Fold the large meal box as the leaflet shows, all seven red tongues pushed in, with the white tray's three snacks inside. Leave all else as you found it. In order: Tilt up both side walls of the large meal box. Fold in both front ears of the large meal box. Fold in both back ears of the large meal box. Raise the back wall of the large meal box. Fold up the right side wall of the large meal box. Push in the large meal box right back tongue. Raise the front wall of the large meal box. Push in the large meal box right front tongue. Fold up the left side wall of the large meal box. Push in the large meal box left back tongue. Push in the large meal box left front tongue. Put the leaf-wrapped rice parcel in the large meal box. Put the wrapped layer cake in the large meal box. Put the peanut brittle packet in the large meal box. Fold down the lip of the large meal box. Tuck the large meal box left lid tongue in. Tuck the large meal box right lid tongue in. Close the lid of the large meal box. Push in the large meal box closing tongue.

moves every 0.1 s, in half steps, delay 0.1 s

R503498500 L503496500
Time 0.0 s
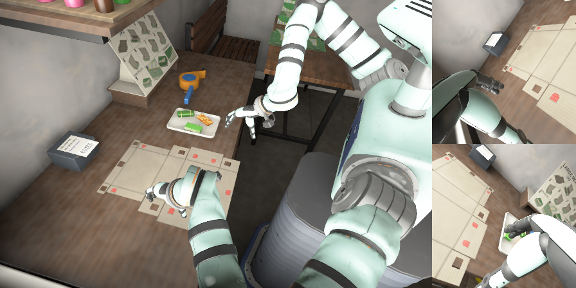C545 R531632400500600500413500550081t513490603i518589604m503590605e576545445 L479638331500600500586500450081t513510603i518411604m503410605e525598249

hold
R506500498496502498500
R510504494489508494500e500506506
R516508488482512489500e501506507
R521510482475518487500e501510510
R526512472470524484500e499516514
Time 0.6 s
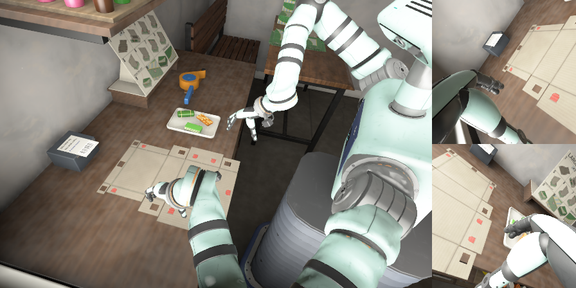C545 R534634397506599490417511555081t513490603i518589604m503590605e577547446 L479638331500600500586500450081t513510603i518411604m503410605e525598249

R530510464463528479500e500520518
R533508458455534473500e503522521
R533502450448540471500e505522524
R531492441443546467500e505526524
R526480435439554463500e505534527
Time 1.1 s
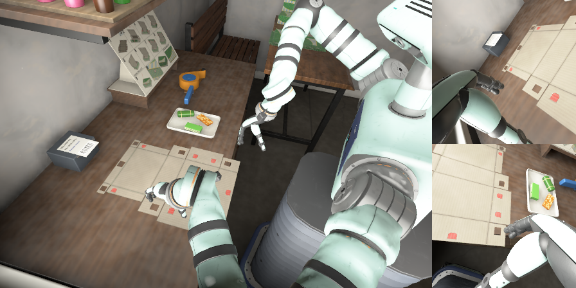C545 R542635384517583447445552565081t513490603i518589604m503590605e577552451 L479638331500600500586500450081t513510603i518411604m503410605e525598249

R518466432434560457500e505536527
R507450431430566452500e509538532
R490436437429574448500e511538531
R473424447426578442500e512544532
R453412464422582438500e516546534
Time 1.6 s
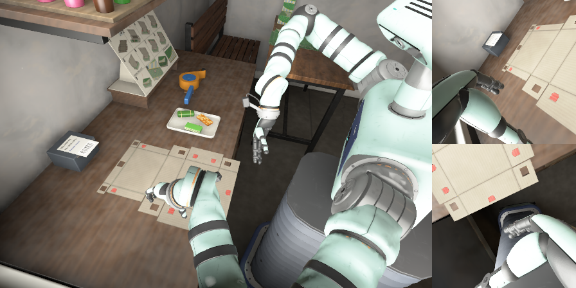C545 R541621364492530405513595529081t513490603i518589604m503590605e579561458 L479638331500600500586500450081t513510603i518411604m503410605e525598249

R437410485421586433500e519548534
R423412508422586428500e520548533
R412422536419586422500e522550531
R405438561420586416500e525552532
R404456585421584418500e526552530
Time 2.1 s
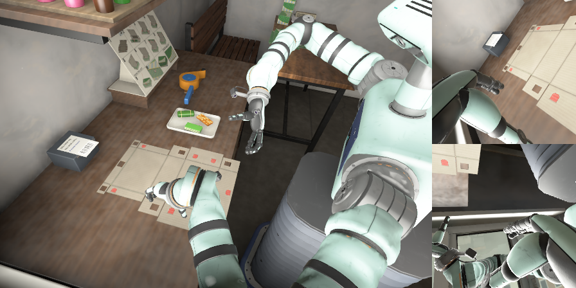C545 R518598367425496434554552434081t513490603i518589604m503590605e585572466 L479638331500600500586500450081t513510603i518411604m503410605e525598249

R413474607423582423500
R428492625431580433500
R447510635443576441500e542548530
R470532640457570444500e545548527
R496552636466562442500e549546526
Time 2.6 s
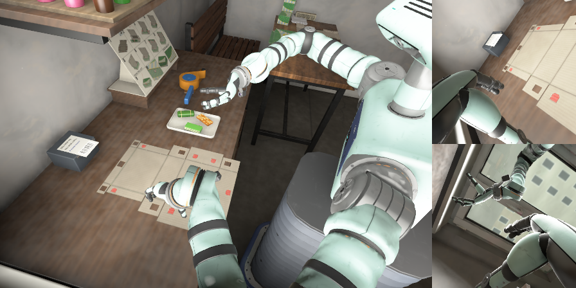C545 R497597401406533496496475403081t513490603i518589604m503590605e596584475 L479638331500600500586500450081t513510603i518411604m503410605e525598249

R518564622472554440500e549542524
R538570605475544440500e548536519
R555568585477534440500e550530518
R567562566480526443500e544524515
R574554549483518446500e542520512
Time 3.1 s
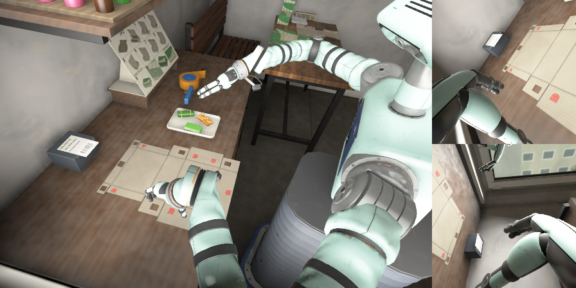C545 R507617430442580515441471424081t513490603i518589604m503590605e609592480 L479638331500600500586500450081t513510603i518411604m503410605e525598249

R574542537482510449500e538516510
R572532525483504456500e532512507
R568526518484502461500e529510506
R563516512485500468500e525508505
R553510507488498474500e521506503
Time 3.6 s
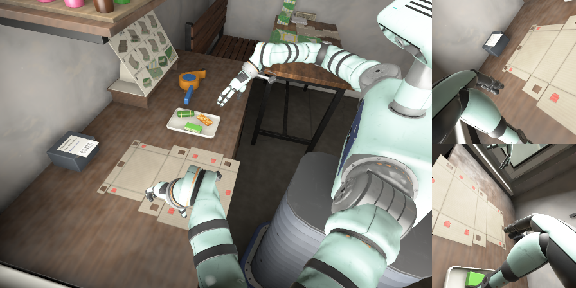C545 R527628438480598503427487433081t513490603i518589604m503590605e619596482 L479638331500600500586500450081t513510603i518411604m503410605e525598249

R544506505490496479500e514504501
R532502504493496485500e511504501
R523500502496498490500e506506500
R511498501498498494500e500502500
R504498499
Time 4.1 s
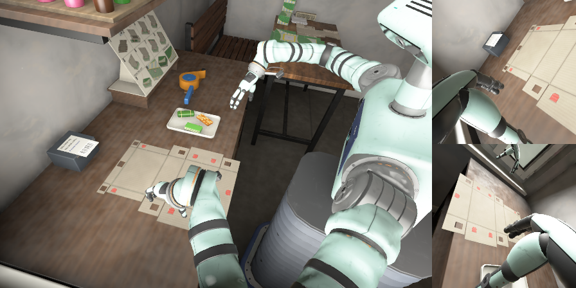C545 R537630438495600495427493432081t513490603i518589604m503590605e623597482 L479638331500600500586500450081t513510603i518411604m503410605e525598249

hold
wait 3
R503496500
R504494499
hold
hold
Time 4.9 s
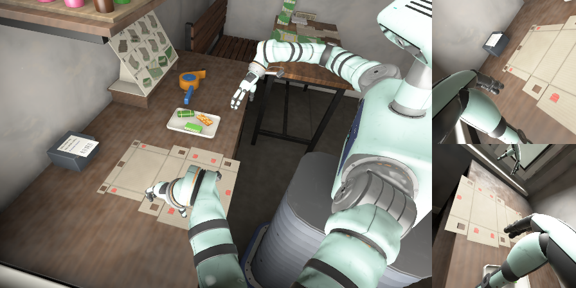C545 R537630438495600495428493431081t513490603i518589604m503590605e623596482 L479638331500600500586500450081t513510603i518411604m503410605e525598249

hold
hold
L498502501497504497500
L492510507493514492500
L489516515490526488500e476526531
L485520526486540483500e467534544
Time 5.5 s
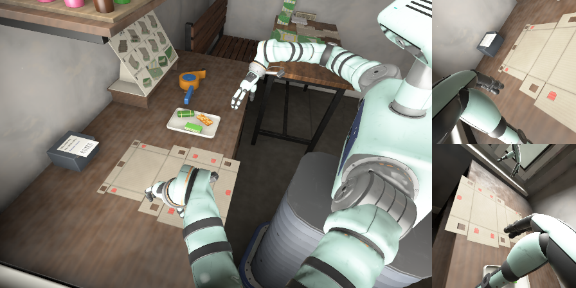C545 R537630438495600495428493431081t513490603i518589604m503590605e623596482 L478641333506600495580492441081t513510603i518411604m503410605e522601253

L487522540487554479500e457532558
L491516558490568477500
L497506576497582479500
L503494592506594482500e444510601
L508480601515600487500e447492609
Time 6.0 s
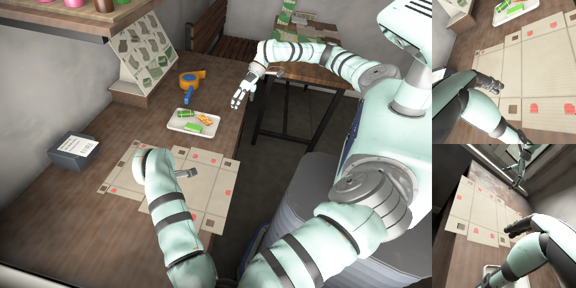C545 R537630438495600495428493431081t513490603i518589604m503590605e623596482 L476645350516597480520477405081t513510603i518411604m503410605e509607275

L512466606523598493500e453484611
L515456603530592498500e464474608
L516452595533584501500e473468600
L515452582532570504500e481466588
L515458564528554505500e488472569
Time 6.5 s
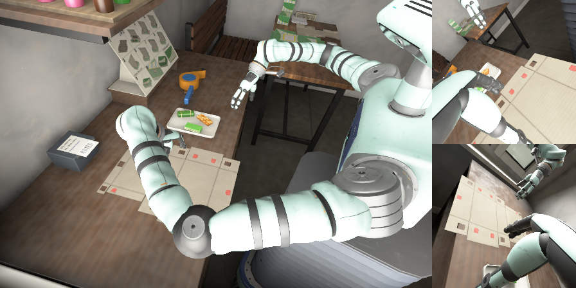C545 R537630438495600495428493431081t513490603i518589604m503590605e623596482 L479634378507600496441501419081t513510603i518411604m503410605e500600302

L511468543520536504500e495480549
L507482520511518504500e498490528
L504490505
hold
hold
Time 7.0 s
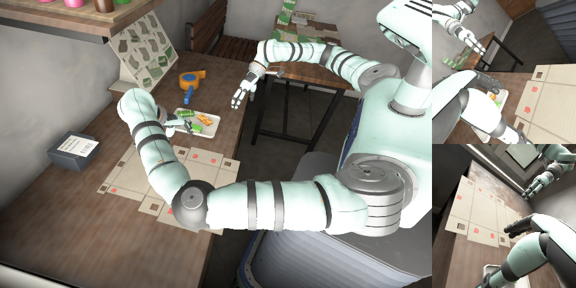C545 R537630438495600495428493431081t513490603i518589604m503590605e623596482 L481630385505600505428507431081t513510603i518411604m503410605e499597308

L502498499
hold
hold
L503496497
L505494496
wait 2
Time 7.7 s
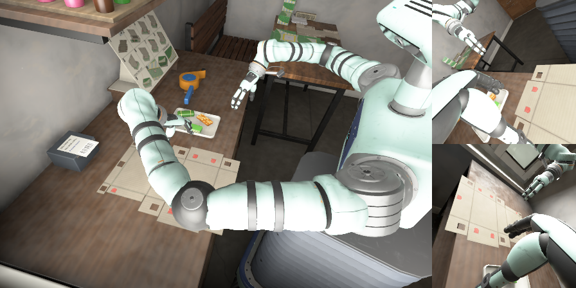C545 R537630438495600495428493431081t513490603i518589604m503590605e623596482 L481630385505600505428507431081t513510603i518411604m503410605e499597308

hold
Rm500498500
Ri498500500m500483498
Ri496500500m500460486
Ri496500500m501453466
Ri497500500m502466462
Rm502486472
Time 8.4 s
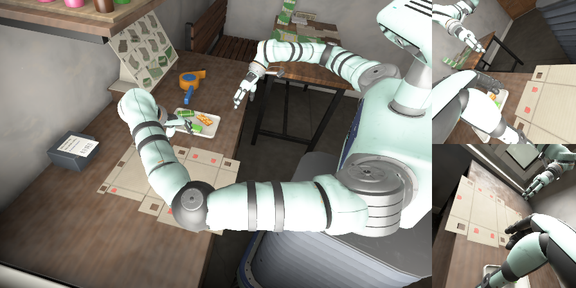C545 R537630438495600495428493431064t513490603i514589604m504543582e623596482 L481630385505600505428507431081t513510603i518411604m503410605e499597308

hold
hold
hold
Lm500502500
Li498500500m500517498
Li496500500m500540486
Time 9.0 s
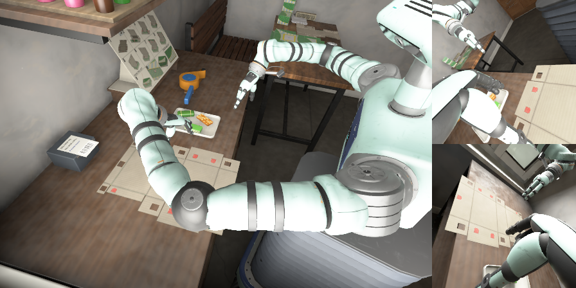C545 R537630438495600495428493431061t513490603i513589604m506536563e623596482 L481630385505600505428507431081t513510603i518411604m503412605e499597308

Li496500500m501547466
Li497500500m502533462
Lm502514472
Lm501503488
Lm500501496
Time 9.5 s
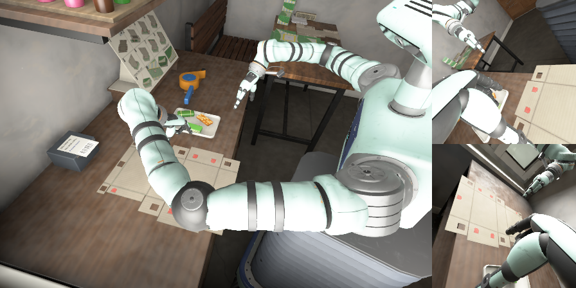C545 R537630438495600495428493431061t513490603i513589604m506536563e623596482 L481630385505600505428507431061t513510603i513411604m505463565e499597308

hold
R502504499e496508501 L502506499m500500499e498512507
R500520500e493522504 L502522499e497534508
R500538500e492538507 L500538500499500498500e492554507
R500550500e492546509 L500550500e488564505
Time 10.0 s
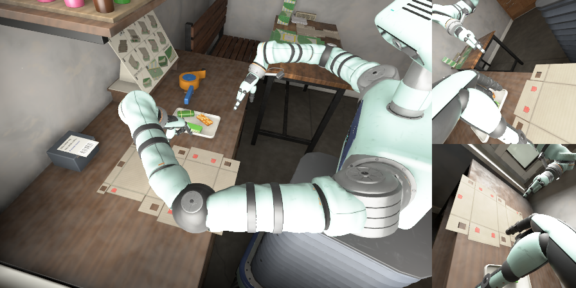C545 R537633438495600495428493431061t513490603i513589604m506536563e623600483 L481634384505600505428507431061t513511603i513411604m505463562e498603308

R500552500499500498500e492550509 L500554500e487566500
R502544499e492546509 L502544499e489558499
R503534497e492540509 L503534497e487550498
R503530497501500502500e492538509 L505530496e485546497
R503526497e491536511 L503524497e483542499
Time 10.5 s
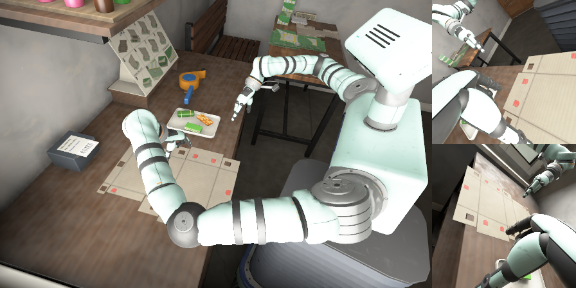C545 R537647439496600494428493431061t513490603i513589604m506536563e621612486 L481647385506600504428507431061t513511603i513411604m505463562e495619307

R503512497e494526511 L502510499501500502500e485532497
R503498497501500502500 L503496497
hold
hold
hold
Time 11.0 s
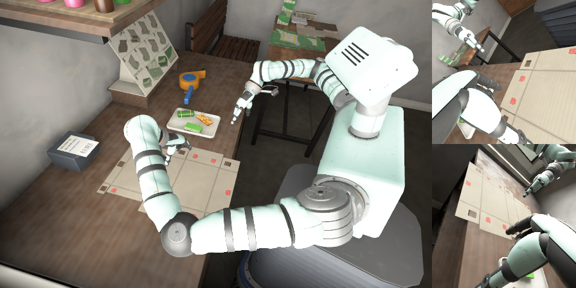C545 R537649438495600496428493431061t513490603i513589604m506536563e621615488 L481649384505600505428507431061t513511603i513411604m505463562e493622305

R500500500
B500499503
B501495512
B503490525
B505485538
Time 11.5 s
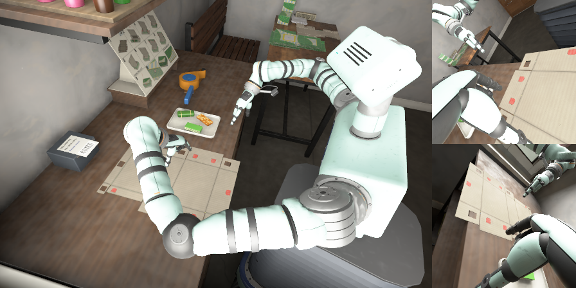C545 R535649437495600495430493429061t513490603i513589604m506536563e616615490 L480649382505600505430507429061t513511603i513411604m505463562e495623303

B507480550
B508476560
B509473567
B509472571
B509472572
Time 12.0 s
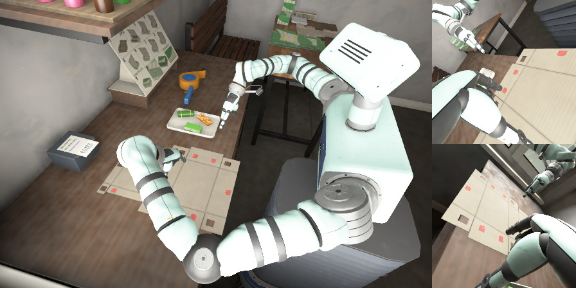C545 R520650431496600494447493416061t513490603i513589604m506536563e586615499 L478649365504600506447507416061t513511603i513411604m505463562e511623289

B509472570
B509474565
B508477558
B506481548
B504486536
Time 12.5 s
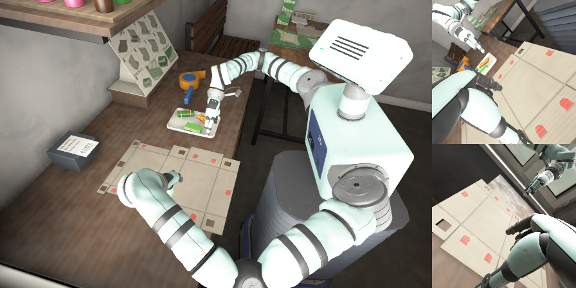C545 R505650419498600493469493405061t513490603i513589604m506536563e554615501 L481650345502600506469507405061t513511603i513411604m505463562e530623280

B503491522
hold
L502498499
hold
hold
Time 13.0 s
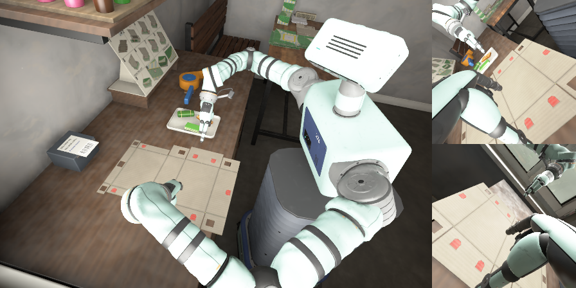C545 R502650416498600493474493404061t513490603i513589604m506536563e548615501 L482650340502600507474507404061t513511603i513411604m505463562e533623279

hold
R503514500t500503501i500497501 L503514500t500497501i500503501
R502530499t500508501i500492501 L503530500t500492501i500508501
R502534499t500511497i500489496 L502536499t500489497i500511496
R502534499t500512492i500487490 L502534499t500489492i500513489
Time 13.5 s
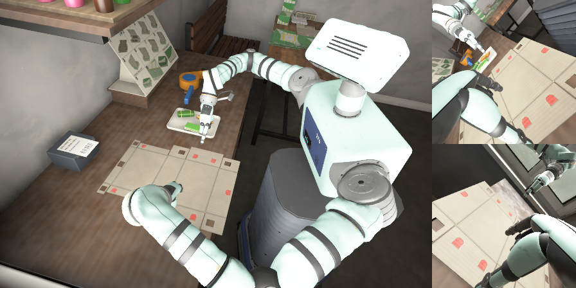C545 R502654415498600493474493404052t513495605i513583605m506536563e549618501 L482654340502600507474507404053t513505604i513417605m505463562e534626279

R503534497t500511488i500489487 L503534500t500489488i500511487
R503536497t500509489i500494492 L503536500t500490489i500506492
R503536500t500507498i500495499m500500499 L503536497t500493498i500505499m500500499
R503536500t500500498i500500498 L503534497t500500498i500500498m499500500
R502534499t500502499i500498499 L503534500t500498499i500502499m499500500
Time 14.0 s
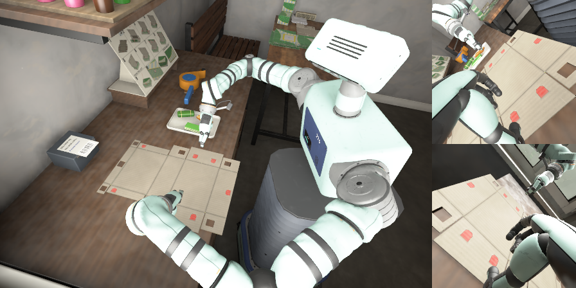C545 R502665415498600493474493404029t513510594i513568594m506536562e550624500 L482665340502600507474507404030t513490594i513432593m505463562e535632280

R502534499t500510497i501490496m500500498 L503536500t500490497i501510497m500500498
R502534499t500501499i500501500m499500500 L503534500t500498498i500502499m501500500
R503532497t500499499i500502500 L503532500t500501499i500498500
R502518499t500496499m500500501 L503518500
R503504500 Lm500500501
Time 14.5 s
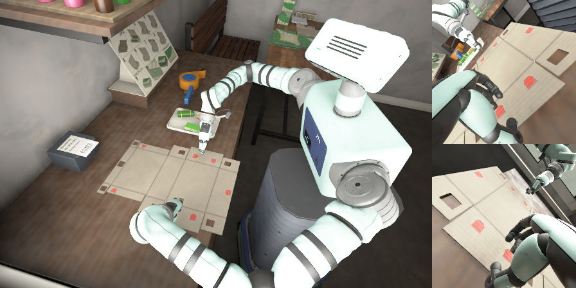C545 R502675415498600493474493404026t513513591i513567592m505536562e551630499 L482675340502600507474507404026t513487591i513434591m505463562e536636282

hold
hold
hold
hold
R500496497
hold
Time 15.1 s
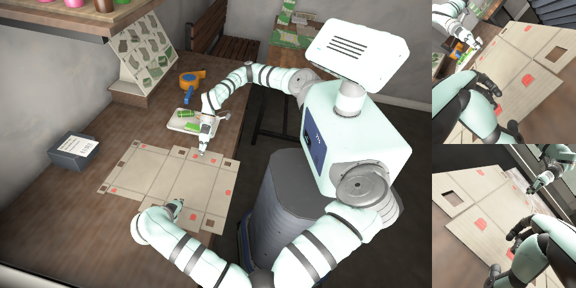C545 R502675415498600493474493404028t513511591i513567592m505536562e551630499 L482675340502600507474507404028t513488591i513433592m505463563e537636281

hold
hold
R502506499 L501504502
R502514499 L501512502
R503514497 L503516500
R503512497 L503514500
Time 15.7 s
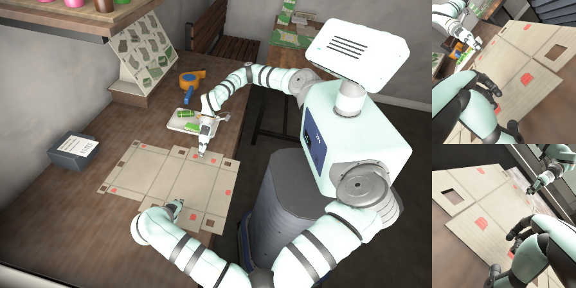C545 R502677414498600493474493404028t513511591i513567592m505536562e551631499 L482677340502600507474507404028t513488591i513433592m505463563e537638282

R502508499 L503506500
hold
hold
R503496500
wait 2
R503500500 L501500502
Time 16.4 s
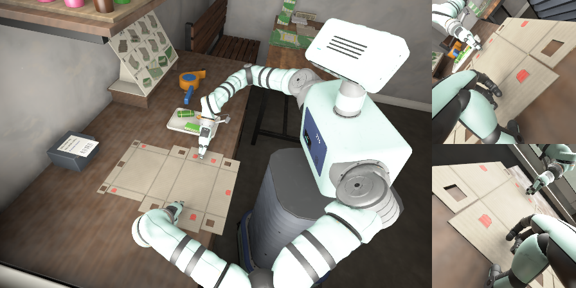C545 R502679414498600493474493404028t513511591i513567592m505536562e551632498 L482679340502600506474507404028t513488591i513433592m505463563e537638282

R503502500 L501504502
R500502500 Lt499501500
hold
Rt500499500
Lt500501500
R502500499
R500500494t499499500 L501502504
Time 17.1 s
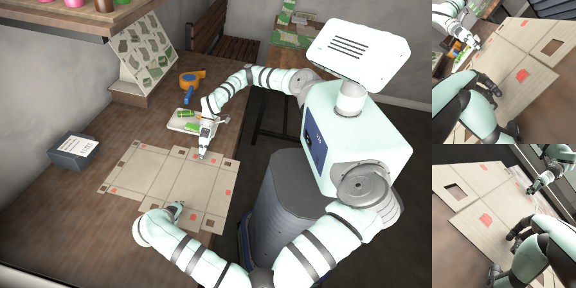C545 R502679414498600494474493404028t513511590i513567592m505536562e551632498 L482679341502600506474507404028t513489591i513433592m505463563e537639283

R499500490 L504500510t500501500
R498500489 L505500512
R498500489 L505500509
R501498492
R500498494497500500500 L503498503503502500500
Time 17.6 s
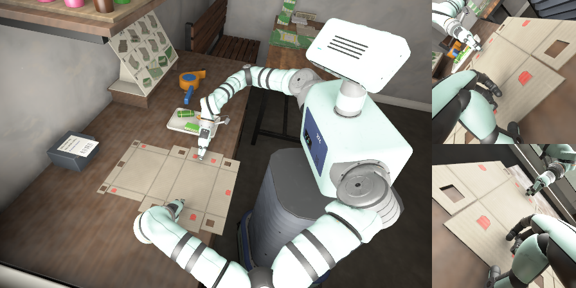C545 R502679412498600494474494404030t513509591i513567592m505536562e549633497 L483679342502600506474506404031t512491591i513433592m505463563e537639283

R502490496491500502500t500502500 L503492503509502498500t501497499
R502482499485500505500t500503500 L503484500515500495500
R502478499478500505500 L503476500520500496500
R503476500478500505500t499504499 L503474500522500495500t499496499
R503476497487500503500t499505498 L504478502515500495500t499496498
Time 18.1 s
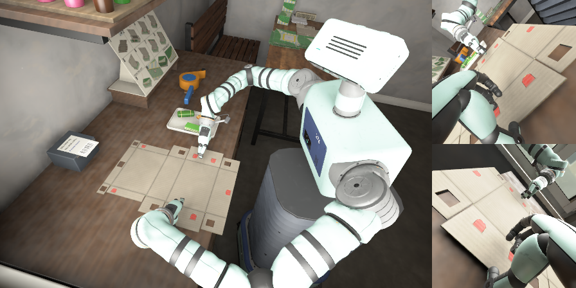C545 R501676412495598482474481405031t513508592i513567592m505536562e554634500 L482676342504598518474518405030t514491591i513433592m505463563e537639283

R502478493t499505498 L504480505
R499476490t499505498 L505478509
R498476489t499505498 L505478512
R491480489t499505498 L496482514t499497499
R483486493t499504498 L488486513
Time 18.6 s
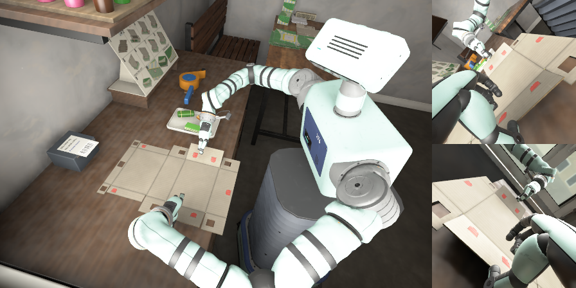C545 R501670411494598479474478406028t513512590i513567592m505536562e552632500 L483670344506598521474522406028t513488590i513433592m505463563e536637283

R476488497 L481490514
R472490498498500501500 L479490515t499499499
R476490497t499500500 L481490514
R480490496 L483490514t499500500
R489494496t500499500
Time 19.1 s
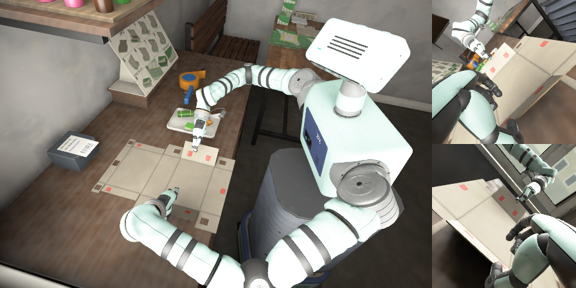C545 R495667411494597479474478406026t513513590i513567592m505536562e549631497 L477667347506597522474523406027t513487590i513433592m505463563e532635288

Rt500499500 L498498504t499501500
hold
hold
R497486487503500500500t500499500 L507486515498500501500
R494472471504500499500 L509474529496500501500
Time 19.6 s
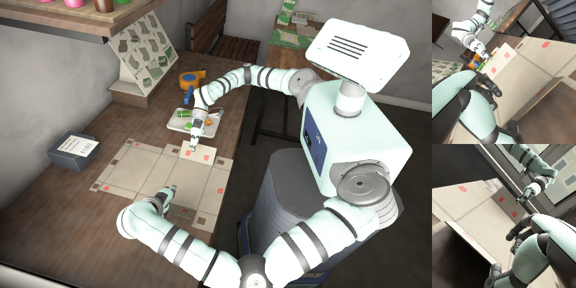C545 R494667410494598479474478406027t513512590i513567592m505536562e547630496 L476666348506597521474522406028t513489590i513433592m505463563e531634288

R490470458506500498500 L511472541493500501500
R488474449506500498500t499500500 L515476548494500502500
R487484445503500500500 L517484557498500501500
R488488447497500503500 L516490552502500499500t500501500
R496480477 L507480523
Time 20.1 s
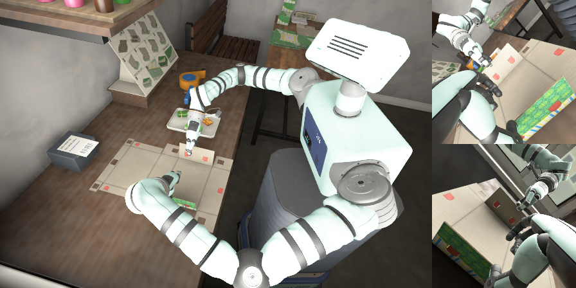C545 R490661398496598483474482405028t512511590i513567592m505536562e537629487 L480661361505598517474518405028t512488590i513433592m505463563e529633293

R511470509 L505470488t501501500
R545480519503500500500 L532480464498500501500
R578498514504500499500t501500500 L563498451497500503500
R591506511506500498500 L574506444496500501500
R591508511507498496500 L572508443494500500500
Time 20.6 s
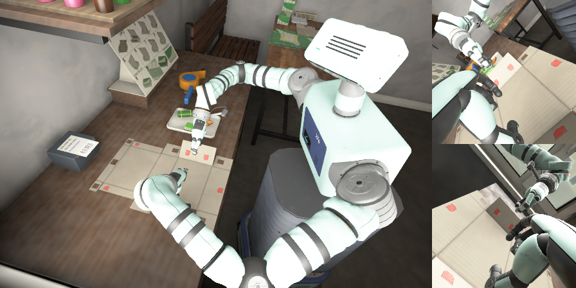C545 R501658399495599484474483405028t513511590i513567592m505536562e542625494 L488658354503599516475516405029t513489590i513433592m505463563e536633280

R590514512507498496500 L571512444493502501500
R586522513506500498500 L569520448493502501500
R571536512506500498500 L557536456493500498500
R553550510507500496500 L541552465494500500500
R535562510507498496500 L526562475494502500500
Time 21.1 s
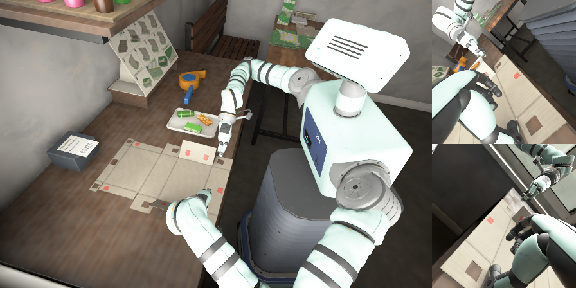C545 R522665403497599490473490404028t513511590i513567592m505536562e550627500 L505665340502599510474510404029t513489590i513433592m505463563e550635266

R523562509 L516562481494502500500
R512538505503500500500 L508538491
hold
L503498500
hold
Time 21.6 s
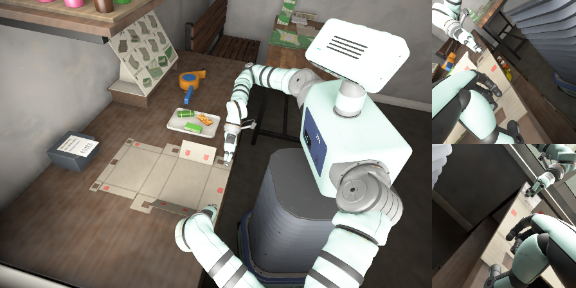C545 R526676404498600493474493404028t513511590i513567592m505536562e553632500 L508676337502600507474507404029t513489590i513433592m505463563e554639265

R503500500 L503500500
R503508500 L503508500
R502514499 L504514502
R500514497 L504514505
R502510496 L502510506
